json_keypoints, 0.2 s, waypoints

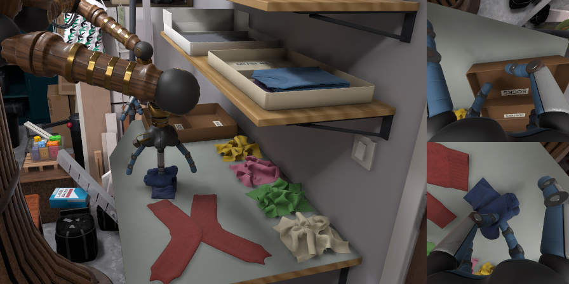R 491 5 866, 0 0 -100, 11 99 0, 4, tips 0 -10 179, 115 0 177, 0 14 181, -116 0 177. L 470 460 924, 0 0 -100, -68 74 0, 50, tips 0 35 179, 146 0 158, 0 -35 179, -146 0 157. Camera 379 -1275 1552, 21 89 -41, 98 -22 3
{"right": {"points": [490.3, 5.1, 986.2, 489.3, -6.7, 866.2, 492.0, 17.4, 866.3], "thumb": [0.0, -10.2, 179.0], "index": [115.0, 0.0, 176.9], "middle": [0.4, 13.6, 181.0], "ring": [-116.1, 0.0, 176.7]}, "left": {"points": [469.4, 460.1, 1043.5, 446.0, 485.5, 923.4, 493.3, 434.2, 923.6], "thumb": [0.0, 34.9, 178.7], "index": [145.8, 0.0, 157.6], "middle": [0.0, -34.6, 178.6], "ring": [-146.3, 0.0, 157.2]}}

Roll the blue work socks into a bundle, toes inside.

{"right": {"points": [485.5, -43.1, 986.5, 487.4, -28.5, 867.0, 489.9, -9.0, 871.1], "thumb": [0.0, 18.9, 158.0], "index": [115.9, 0.0, 177.0], "middle": [-0.2, -30.7, 145.4], "ring": [-115.7, 0.0, 176.9]}, "left": {"points": [469.9, 460.2, 1043.2, 446.4, 485.8, 923.2, 493.8, 434.4, 923.3], "index": [145.7, 0.0, 158.3], "ring": [-146.3, 0.0, 157.3]}}
